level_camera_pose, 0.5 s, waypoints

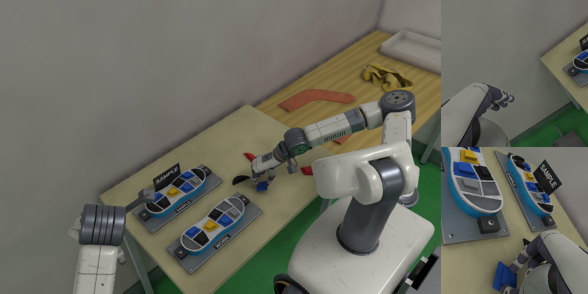R 115 977 842, 0 100 0, -100 0 7, 9, tips 15 28 124, 15 62 126, 6 44 66, -10 41 58, -21 40 53. L -282 697 433, 0 100 0, 69 0 -72, 96, tips 15 12 123, 21 -106 124, 4 -106 125, -13 -107 122, -28 -104 102. Camera 1010, -2 68 73, 100 4 0
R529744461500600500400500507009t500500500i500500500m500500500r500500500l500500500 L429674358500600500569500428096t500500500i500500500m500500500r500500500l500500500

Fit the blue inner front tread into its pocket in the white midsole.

R520734454500600500415500447000t501513496i502485495m500501496r499501499l500502498
